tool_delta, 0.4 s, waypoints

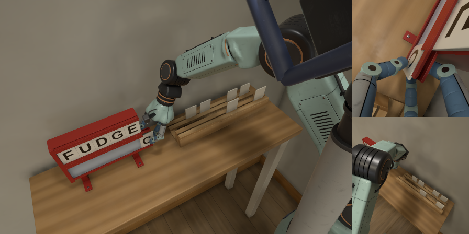R -120 669 534, -39 88 -27, -50 4 87, 7, tips 0 -13 146, 8 7 146, -9 7 145. Base. Camera 765, -3 73 68, 100 5 0

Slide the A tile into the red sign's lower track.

R496501497500500500517t500493500i510504501m491503501 B500500500
